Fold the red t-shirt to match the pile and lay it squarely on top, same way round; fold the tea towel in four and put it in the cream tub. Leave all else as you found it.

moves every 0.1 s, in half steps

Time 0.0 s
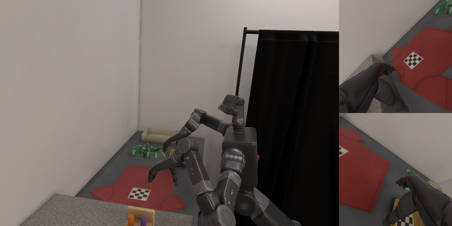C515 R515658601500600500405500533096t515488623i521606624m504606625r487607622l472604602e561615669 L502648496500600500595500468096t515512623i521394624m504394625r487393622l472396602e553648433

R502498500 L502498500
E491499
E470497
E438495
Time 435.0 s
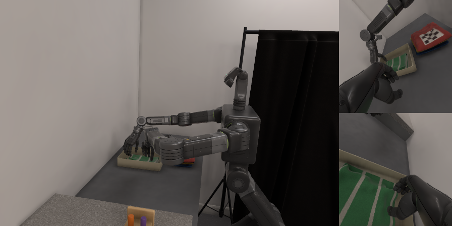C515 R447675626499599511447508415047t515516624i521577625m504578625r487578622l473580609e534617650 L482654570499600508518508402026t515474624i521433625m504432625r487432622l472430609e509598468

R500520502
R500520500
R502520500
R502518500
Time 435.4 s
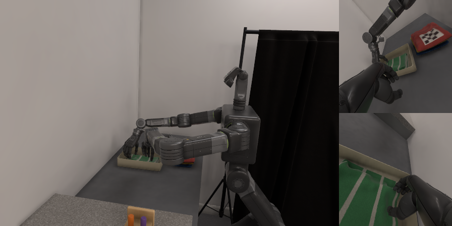C515 R446679626499599510448508415047t515516624i521577625m504578625r487578622l473580609e533619648 L482654570499600508518508402026t515474624i521433625m504432625r487432622l472430609e509598468

R502520500
R502518500
R504518499
R504512497
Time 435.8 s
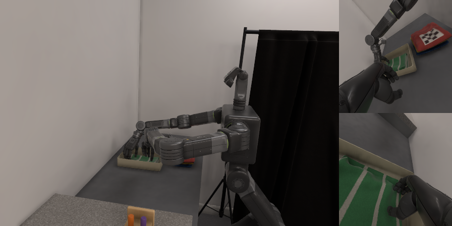C515 R446684626499599511448508415047t515516624i521577625m504578625r487578622l473580609e533621646 L482654570499600508518508402026t515474624i521433625m504432625r487432622l472430609e509598468

R501506496
R500502490
R499502482i501502501m499501501
R496502476
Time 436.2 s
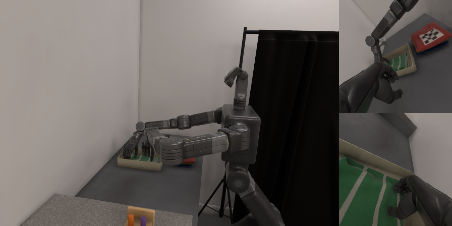C515 R446685625498599510447508415045t515516624i521575625m504577625r487578622l473580609e532621645 L482654570499600508518508402026t515474624i521433625m504432625r487432622l472430609e509598469

R495500474i501504501
R498500480i501506500
Ri501507500
R503496495i501507501
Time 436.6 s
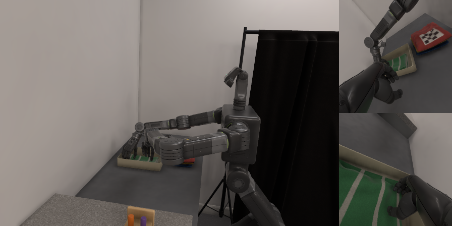C515 R445685621498599510447508415045t515516624i521575625m504578625r487578622l473580609e531621643 L482654570499600508518508402026t515474624i521433625m504432625r487432622l472430609e509598469

R504492497i500507501e499492506
R504486497e500488510
R504480499e502490510
R506474499i500501500
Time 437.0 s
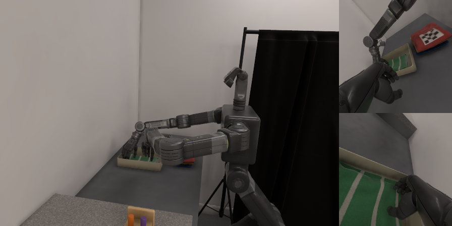C515 R445682621498599511447508415049t515516624i521582626m503578626r487578622l473580609e532619645 L482654570499600508518508402026t515474624i521433625m504432625r487432622l472430609e509598468

R508474499i500497500
R506474501i500496500
R504478501
R504482499
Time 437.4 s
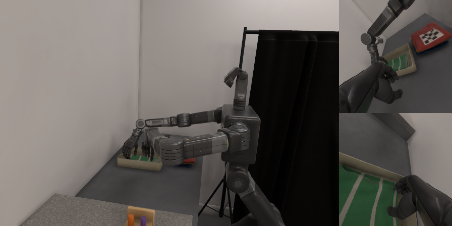C515 R446678621499599511447508415047t515516624i521579626m503578626r487578622l473580609e533618648 L482654570499600508518508402026t515474624i521433625m504432625r487432622l472430609e509598468

R504486499
R504490501
hold
hold
